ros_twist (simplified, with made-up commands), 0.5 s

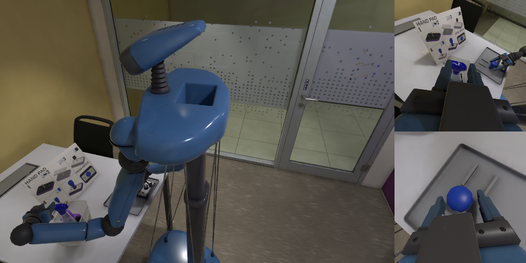R 364 -139 48, 56 39 -74, 57 -82 0, 70. L 544 245 376, 33 -85 -41, -93 -37 0, 36. Base. Camera -252 834 1281, 13 -82 -56, -99 -16 0

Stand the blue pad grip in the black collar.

right_twist: {linear: {x: 0.001, y: 0.002, z: -0.012}, angular: {x: -0.24, y: 0.34, z: 0.02}}
right_gripper: {position: 0.070}
left_twist: {linear: {x: 0.000, y: 0.000, z: 0.000}, angular: {x: 0.00, y: 0.00, z: 0.00}}
left_gripper: {position: 0.036}
cmd_vel: {linear: {x: 0.000, y: 0.000}, angular: {z: 0.000}}
